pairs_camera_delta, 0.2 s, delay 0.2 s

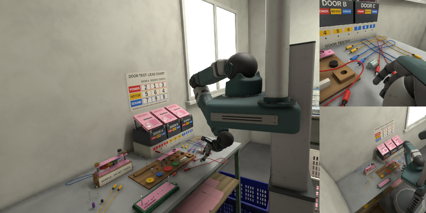R 250 294 1003, -44 82 36, 34 -22 91, 44, tips 15 6 120, 15 87 121, 6 43 74. Camera 527, -10 -98 -18

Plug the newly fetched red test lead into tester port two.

position x=-19 y=+2 z=-1 rotation rx=+8.5 ry=-5.0 rz=+2.1 grip=+2 thumb thumb_x=+1 thumb_y=-2 thumb_z=+3 index index_x=+0 index_y=+2 index_z=+3 middle middle_x=+0 middle_y=+0 middle_z=+1
